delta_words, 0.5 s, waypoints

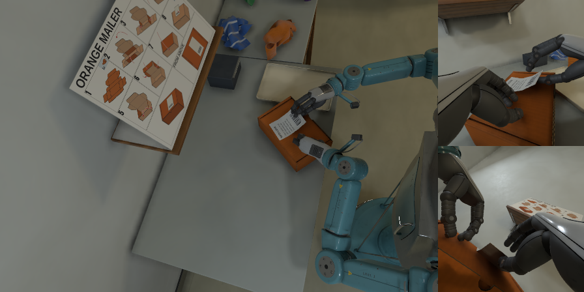R 92 1009 567, -74 56 -37, -50 -83 -25, 21, tips 15 29 124, 21 65 125, 4 64 125. L 115 1036 480, -2 79 61, 94 23 -27, 15, tips 16 -33 124, 21 -63 125, 4 -62 125. Base. Camera 1906, -17 89 41, 98 18 0

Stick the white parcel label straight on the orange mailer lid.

R right 2 down 7 away 2 close 16t500508500i500492500m500490500 L down 7 tipnear 1 tipright 1 open 7t498506501i500500500m499499502
